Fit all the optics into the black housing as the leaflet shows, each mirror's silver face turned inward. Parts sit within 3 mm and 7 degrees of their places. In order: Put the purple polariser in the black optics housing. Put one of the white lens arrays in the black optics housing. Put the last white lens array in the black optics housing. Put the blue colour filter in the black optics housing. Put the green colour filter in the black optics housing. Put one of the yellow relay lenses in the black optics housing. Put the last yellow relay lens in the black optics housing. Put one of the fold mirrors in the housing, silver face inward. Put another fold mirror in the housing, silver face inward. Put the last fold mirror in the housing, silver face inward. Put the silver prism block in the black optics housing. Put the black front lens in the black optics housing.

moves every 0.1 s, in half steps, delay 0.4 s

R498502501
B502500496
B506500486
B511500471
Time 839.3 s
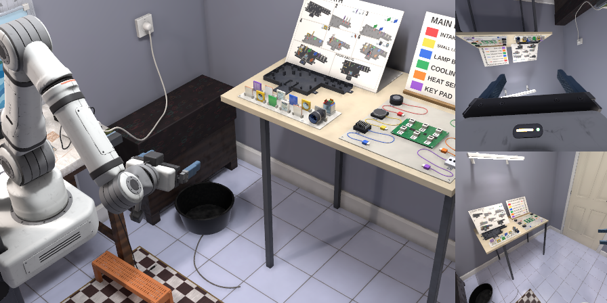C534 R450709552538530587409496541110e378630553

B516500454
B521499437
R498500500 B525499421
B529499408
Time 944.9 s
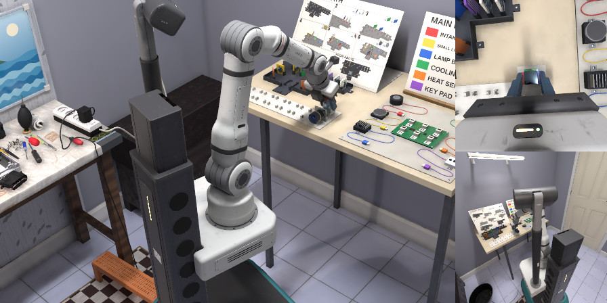C534 R566780719530590533572501431034e492680645

R455484588
R453498590
R453502590
R453504588
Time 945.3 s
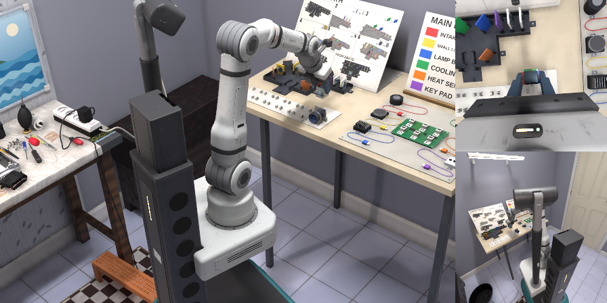C534 R560768730530590532572501431034e490679645

R453504588
R453512588
R455526586
R463540573
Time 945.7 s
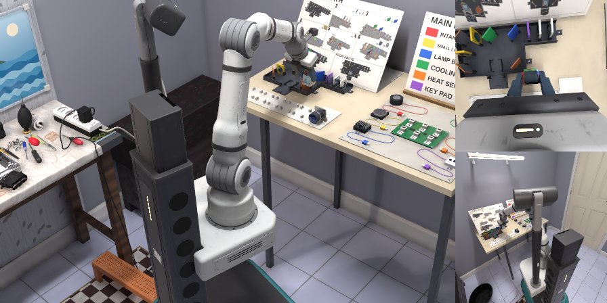C534 R550767749530590532572501431034e491682655

R471548555
R482544533
R493530515
R497514503
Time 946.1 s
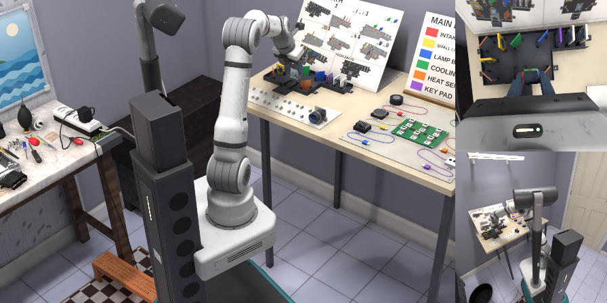C534 R541771767530590532572501431034e492686668

hold
hold
hold
R498504501
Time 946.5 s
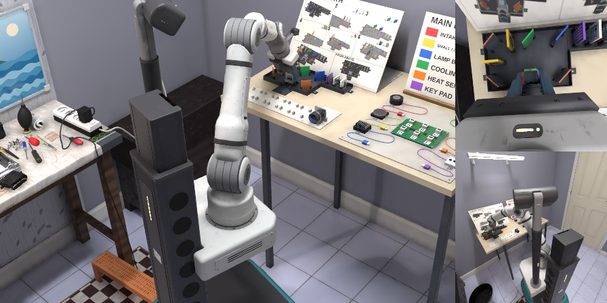C534 R538778773530590533572501431034e493690676

R498506501500500498500
R498508501
R498510501
R498514501
R498514501
R498514501
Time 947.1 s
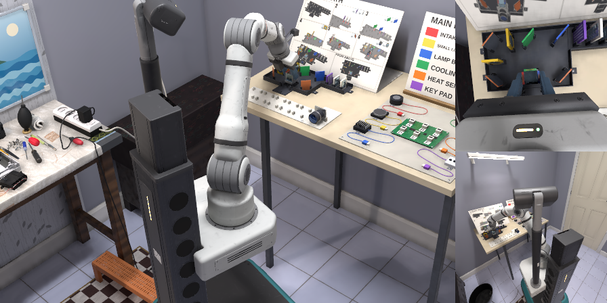C534 R538779773530590533572501431034e493690676

hold
hold
R498506501500500500516
hold
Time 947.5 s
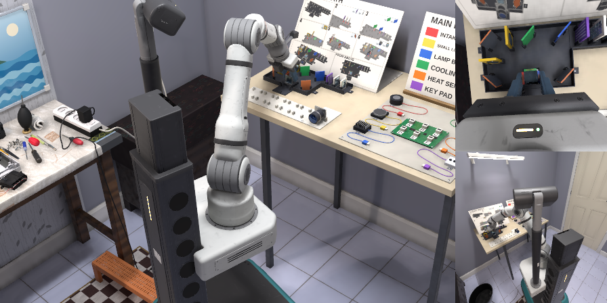C534 R538781773530589533572501431034e493691676

hold
R500504502
hold
hold
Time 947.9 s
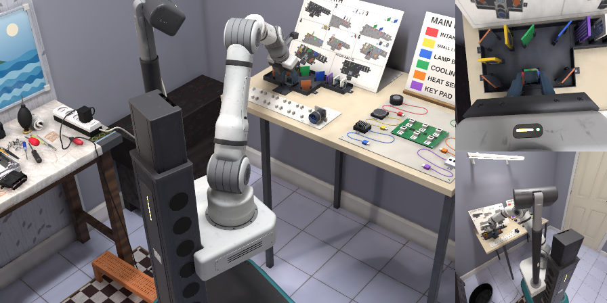C534 R538781773530589533572501431034e493691677

hold
R500496502
R500486502
R498466501
R498446501
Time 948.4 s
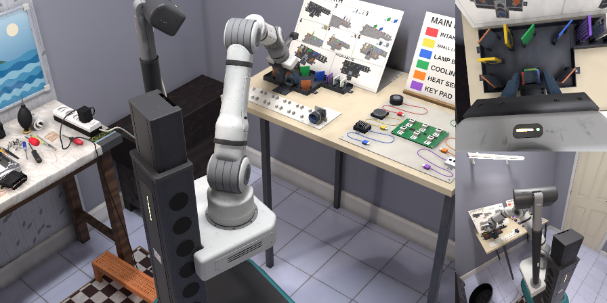C534 R538782773530589533572501431050e493691677

R501442496
R505454487498500500506
R511474463
R518490440500500502500
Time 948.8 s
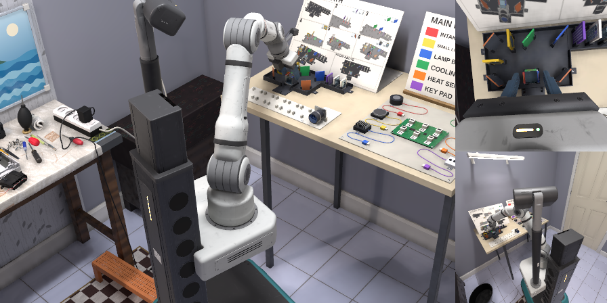C534 R538774773530589533572501431050e492689674

R525498418
R528502406
R530502398498500501500
R532502399
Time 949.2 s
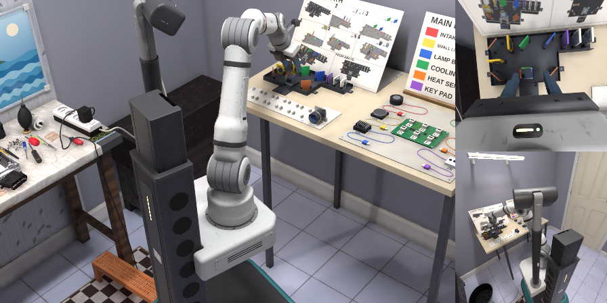C534 R540767768530590533572501431055e491687670

R531502400
R530502398
R530504398498500501500
R529508400
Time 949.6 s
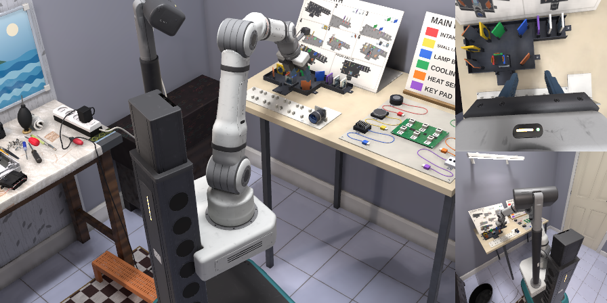C534 R546767747529590533573502431056e489682655

R527518412
R522526423496502499500
R514526450
R506518475
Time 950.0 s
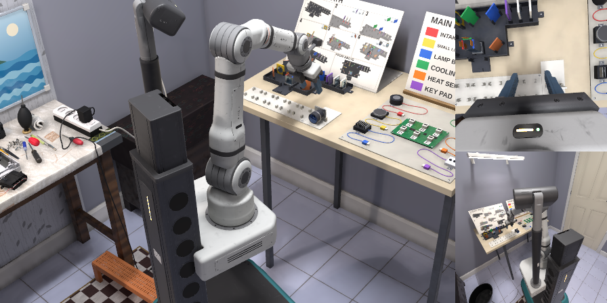C534 R552768724528590532573502431056e485678641

R504510493
hold
hold
R498502501
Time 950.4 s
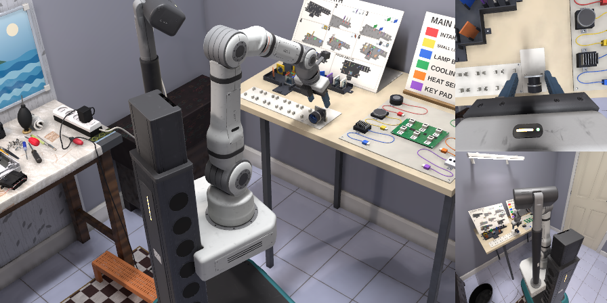C534 R556772710529591531572501431056e481678634

R498504501
R498514501
R499526504
R499530504
R499530504
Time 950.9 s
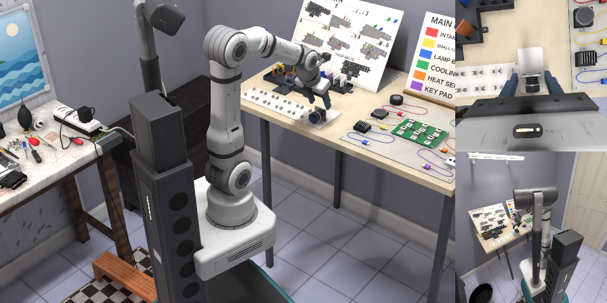C534 R557773709529591531572501431056e482678634

R498524501
R498518501
hold
hold
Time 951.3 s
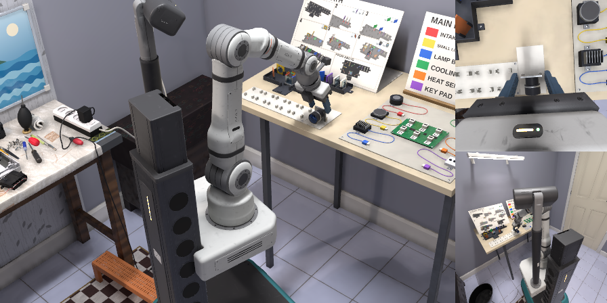C534 R557777709529591531572500431056e483678636

R500502502500500500484
hold
hold
hold
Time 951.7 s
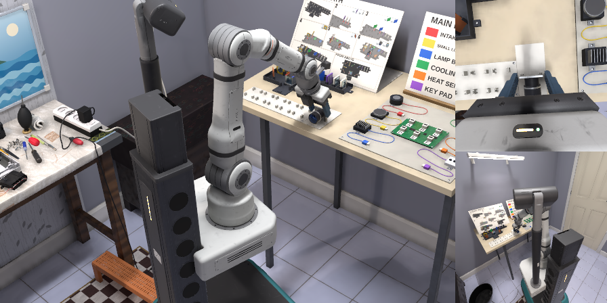C534 R557780709529591531572500431056e484678637

hold
hold
hold
R497496503
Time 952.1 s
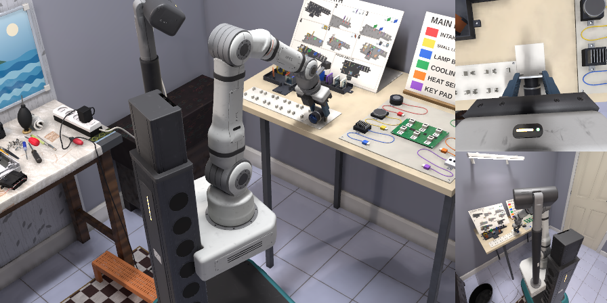C534 R557780709529591531572501431045e484678637

R497486503
R498468501
R498454501
R496460507
R494476517
R483492537
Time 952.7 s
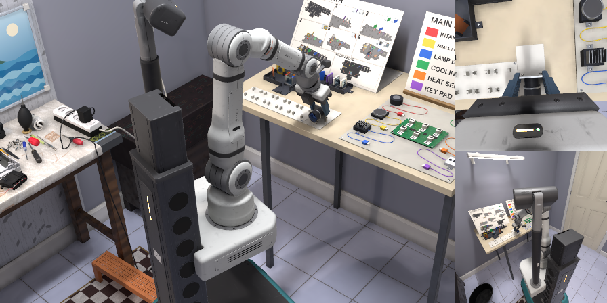C534 R557778709529591531572500431045e484678637

R472498557
R464502576
R459502589
R456504592
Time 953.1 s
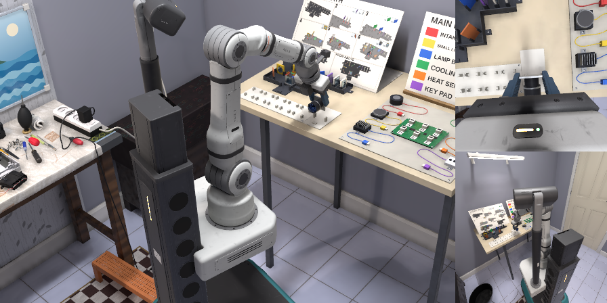C534 R556770711529591531572501431045e481678634

R456504592
R458502593
R458502595
R456504592
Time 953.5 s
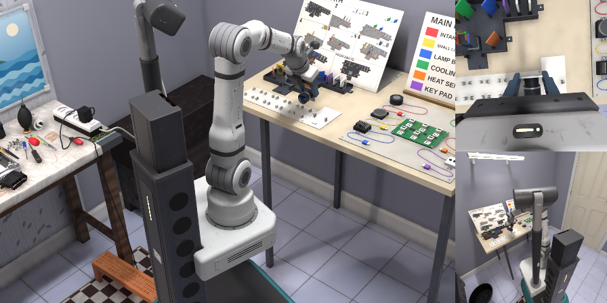C534 R547770731529591530572500431045e485679643

R457508591502498500500
R460516583
R467524572
R479522548
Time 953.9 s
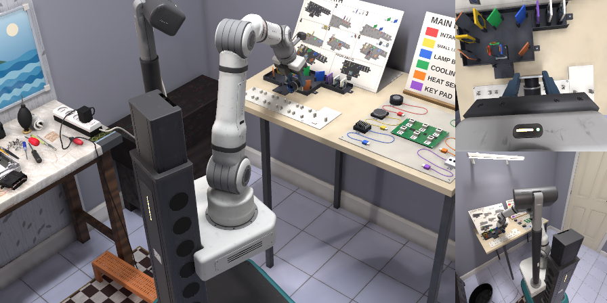C534 R540770748529591530572500431045e488681653

R488514526
R494506509
R497504503
hold
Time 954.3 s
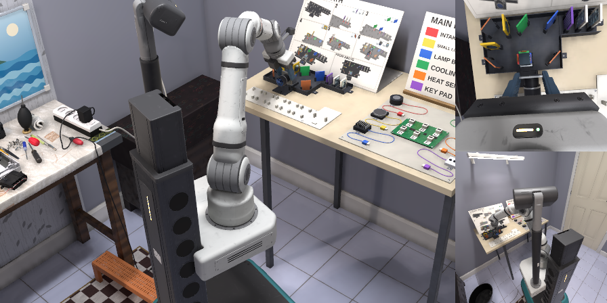C534 R533774765528591531573501431045e489685666

hold
R500504502
R500506502
R498508501
R498512500
